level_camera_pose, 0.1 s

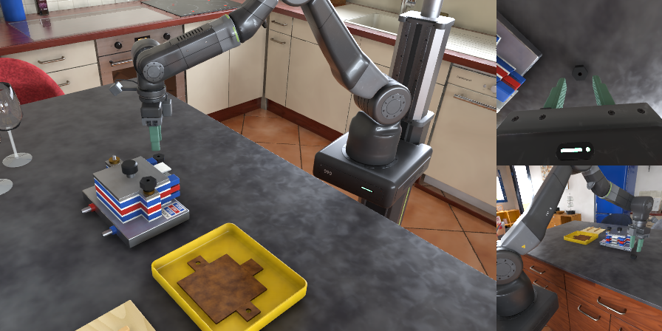R -221 558 995, 1 100 0, -9 0 100, 44. Base. Camera 628, 2 53 85, 100 -4 0
R445640499501600500491500600044 B500500500

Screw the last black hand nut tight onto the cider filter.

R445641499500600500491500600044
